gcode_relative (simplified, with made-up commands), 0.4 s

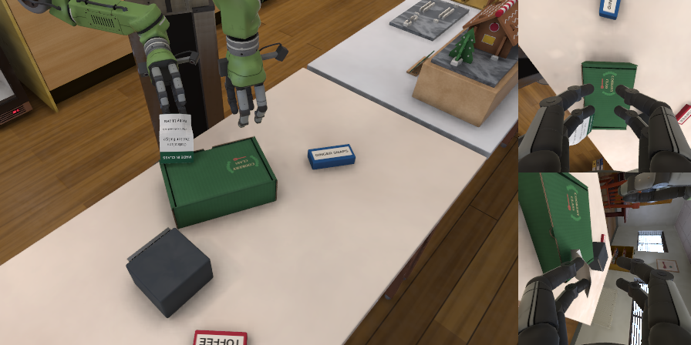R 410 -44 1009, 94 7 -33, 33 2 94, 46, tips 18 -37 146, 18 25 145, -18 25 145, -18 -33 146. L 491 100 1027, 3 0 -100, 100 9 3, 30, tips 18 23 146, 18 -23 147, -18 -23 146, -18 23 147. Base. Camera 1140 -45 1570, -65 17 -74, 26 96 -1

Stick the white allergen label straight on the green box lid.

T1 G91 G1 X12.2 Y23.0 Z28.1 A0.1 B-3.5 C-8.0 S26.4
T1 M100 (thumb) 0.0 7.7 -0.9
T1 M100 (index) 0.0 -7.3 -0.9
T1 M100 (middle) 0.0 -7.0 -0.9
T1 M100 (ring) 0.0 6.9 -0.8
T2 G91 G1 X0.2 Y-0.2 Z-0.3
